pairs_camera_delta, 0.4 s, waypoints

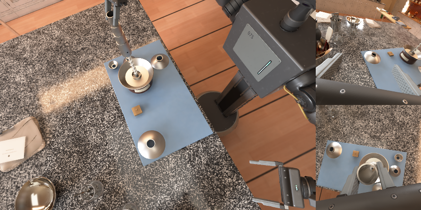R -187 -349 633, -25 61 75, -72 -63 28, 37. L 340 265 544, -89 5 46, 7 -97 25, 110. Camera 1031, -8 -32 -94

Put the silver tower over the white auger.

R: position x=+18 y=+54 z=+151 rotation rx=-0.1 ry=-0.1 rz=+0.1 grip=-11 | L: position x=+0 y=+0 z=+0
